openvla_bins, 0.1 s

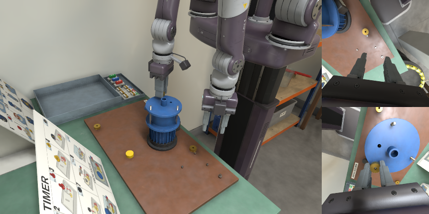R 1 -55 842, -3 82 57, -41 51 -75, 24. L 167 63 733, -4 82 57, 98 13 -12, 44. Base. Camera 639, 3 -82 -57

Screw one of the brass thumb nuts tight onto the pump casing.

128 128 128 127 164 153 1 128 128 128 128 128 128 120 128 128 128
